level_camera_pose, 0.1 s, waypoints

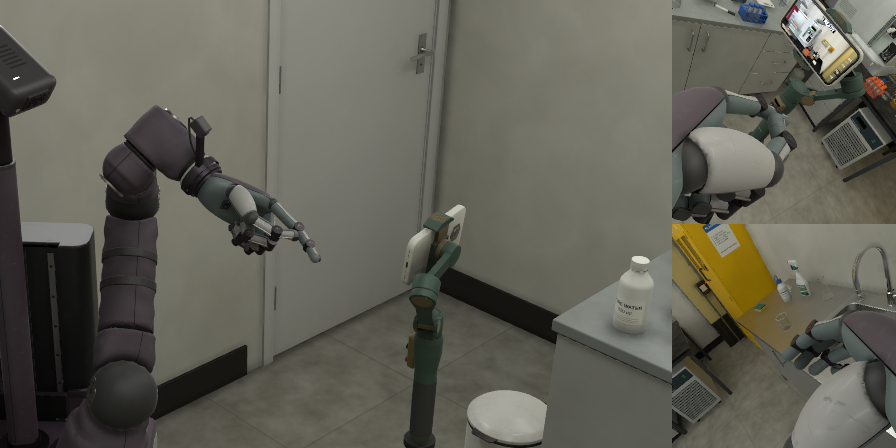R -560 691 1219, 87 49 -7, -11 6 -99, 114, tips 15 -24 137, 21 109 141, 4 109 141, -13 110 136, -28 111 118. L -73 705 1395, 27 46 -84, -87 -25 -42, 0, tips 35 -89 106, 30 -118 140, 5 -32 67, -9 -29 61, -21 -30 56. Camera 2157, 2 42 91, 100 -4 0
R360673555587549493489506401114t500500500i500500500m500500500r500500500l500500500 L482676599527546416413475458000t500500500i500500500m500500500r500500500l500500500

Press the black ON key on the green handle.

L494694605529545415418467454000
